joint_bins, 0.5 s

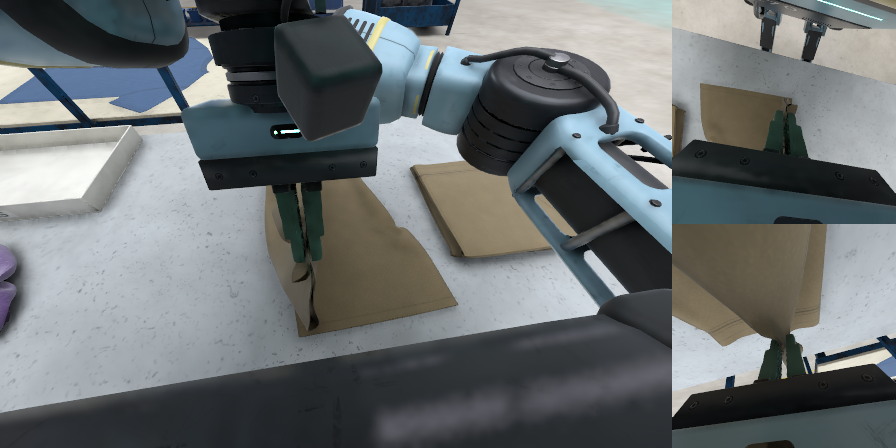R joints 127 2 -95 60 78 -70 61, 688 25 88, 43 9 -90, -2 100 9, 8. L joints 141 14 -80 106 133 -96 97, 314 1 227, -35 1 -94, 1 100 1, 4. Torso joints 341. Base. Head -8 55. Camera 207 -11 411, 57 -8 -82, -14 -99 0

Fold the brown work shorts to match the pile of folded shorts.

128 128 128 127 128 128 128 19 128 128 128 128 128 128 128 0 128 128 105 128 128 128
